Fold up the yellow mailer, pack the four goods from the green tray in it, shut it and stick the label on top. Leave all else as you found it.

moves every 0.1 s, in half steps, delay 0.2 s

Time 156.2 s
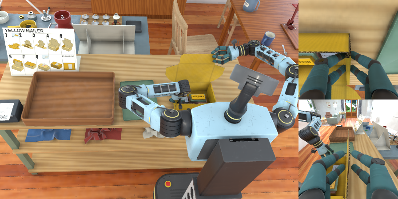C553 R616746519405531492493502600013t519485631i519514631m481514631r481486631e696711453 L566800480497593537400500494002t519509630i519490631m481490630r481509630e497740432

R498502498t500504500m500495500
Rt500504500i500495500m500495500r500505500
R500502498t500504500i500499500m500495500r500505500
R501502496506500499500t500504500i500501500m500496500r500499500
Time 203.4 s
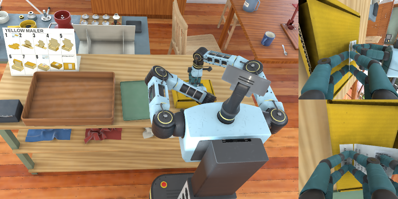C553 R594793508501600493510493401000t519497630i519507631m481504631r481495630e649717463 L596789490492560580494420560000t519507629i519497629m481497630r481507630e530725452

L501498496t500504500i500496500m500496500r500504500
L501498496
L501496494r500501500
Lt500499500m500500499
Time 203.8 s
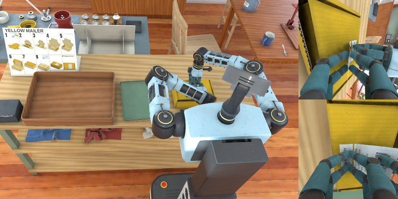C553 R594793508500600493510493401000t519497630i519507631m481504631r481495630e649718463 L596789490492560580494420560000t519510630i519494630m481494630r481510630e530725452

L499496492t500502500i500494500m500493499r500503500
L500496484t500504501i500493501m500492499r500504501
L502494472i500493501m500491499r500505501
L504492462t500503501i500495501
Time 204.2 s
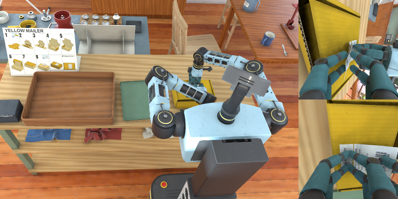C553 R594793508500600493510493401000t519497629i519507631m481504631r481495630e649718463 L596789490492560580494420560006t519512630i519490630m481487631r481512630e530725452

L506490456t500502501m500496499
L507492467m500498498
Lm500501500r500501500
Lm500503500
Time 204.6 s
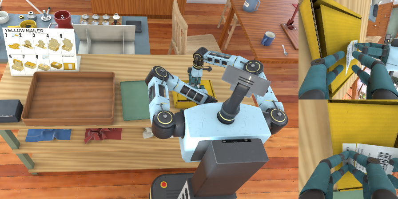C553 R594793508500600493510493401000t519497630i519507631m481504631r481495630e649718463 L596787484492560580494420560016t519516631i519484631m481480631r481516631e531726452

Lm500503501
hold
hold
hold
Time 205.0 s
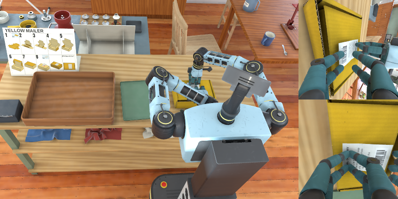C553 R594793508500600493510493401000t519497629i519507631m481504631r481495630e649718463 L596787483492560580494420560017t519517631i519484631m481482631r481517631e531726452

hold
L502500502
hold
hold
hold
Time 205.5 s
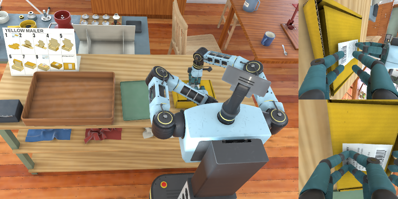C553 R594793508500600493510493401000t519497629i519507631m481504631r481495630e649718463 L596787483492560580494420560017t519517631i519484631m481483631r481517631e531726452

L502500488e510488501
R502508498502500498500 L502500472e518476503
R503500494510500499500 L505498450e530472502
R504492488518500501500 L506500432e542468502
